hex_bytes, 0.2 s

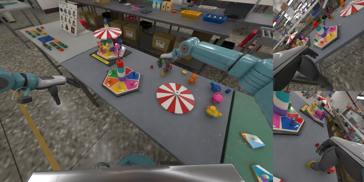R 184 409 515, -1 100 0, -49 0 87, 39, tips 15 20 125, 21 74 126, 4 74 125. L -342 374 269, 0 100 0, -47 0 -88, 96, tips 15 12 123, 21 -106 124, 4 -106 125. Base. Camera 484, 0 79 61, 100 0 0

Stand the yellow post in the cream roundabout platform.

7927D187D8017E97CF968800800800800800800800800800800800800800800800000800800800800800800800800800800800800
